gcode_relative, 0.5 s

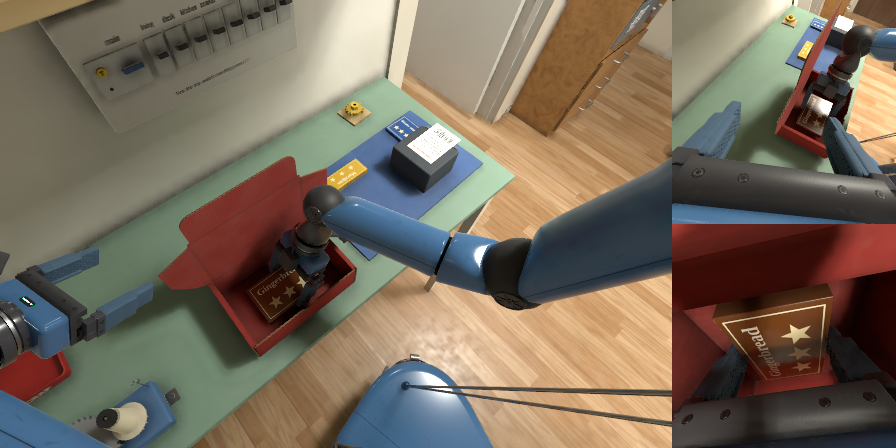R 497 -63 23, 10 43 -90, -97 22 0, 88. L 608 138 284, 10 -81 -57, -99 -12 0, 94. Base. Camera 250 114 770, 30 -41 -86, -80 -60 1

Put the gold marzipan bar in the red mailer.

T1 G91 G1 X-0.8 Y0.1 Z30.5 A0.0 B0.0 C0.0 S94.0
